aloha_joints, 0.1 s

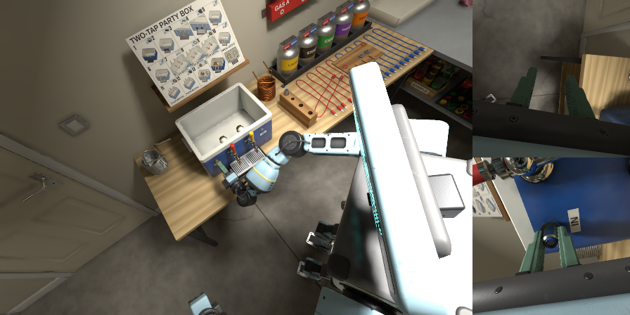R joints 84 1 -115 64 -6 -97 31, 637 -90 159, 89 -46 3, 3 -1 -100, 20. L joints 42 81 -14 132 69 -90 -82, 404 410 307, 48 10 -87, 74 -58 34, 41. Torso joints 495. Base. Camera 234 216 1079, 33 -35 -87, -89 -44 -16
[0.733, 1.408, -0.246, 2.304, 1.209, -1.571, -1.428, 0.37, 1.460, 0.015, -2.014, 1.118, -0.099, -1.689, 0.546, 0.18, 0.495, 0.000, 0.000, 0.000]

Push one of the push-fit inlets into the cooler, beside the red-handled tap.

[0.735, 1.407, -0.246, 2.305, 1.209, -1.573, -1.428, 0.37, 1.472, 0.010, -2.034, 1.099, -0.074, -1.676, 0.560, 0.00, 0.495, 0.000, 0.000, 0.000]
